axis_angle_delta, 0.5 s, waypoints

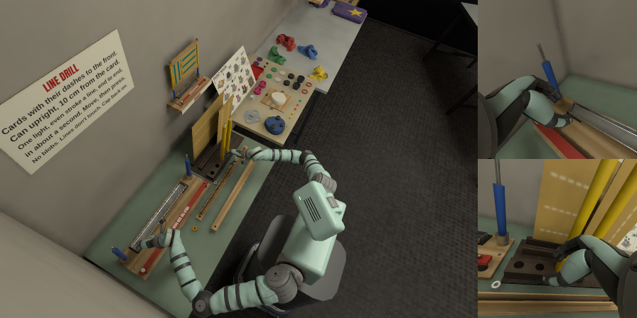R 560 -301 137, 31 40 -86, 90 -41 13, 36, tips 13 15 105, 18 64 105, 4 64 105. L 660 317 185, 43 -23 -87, -50 -87 -2, 36, tips 13 -15 104, 17 -64 105, 4 -64 105. Base. Camera 221 486 1481, 18 -52 -84, -88 -47 10

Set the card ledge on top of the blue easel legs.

right position: -4.6 -9.9 -2.3; rotation: -0.72 0.32 0.62 24.9; gripper: 3.6; thumb: 0.0 0.0 0.0; index: 0.0 0.0 0.0; middle: -0.1 0.0 -0.1
left position: -4.9 -13.5 -2.9; rotation: 0.28 0.28 -0.92 23.8; gripper: 3.6; thumb: 0.0 0.0 0.0; index: 0.0 0.1 0.0; middle: 0.0 -0.1 0.0
base: 0.0 0.0 0.0
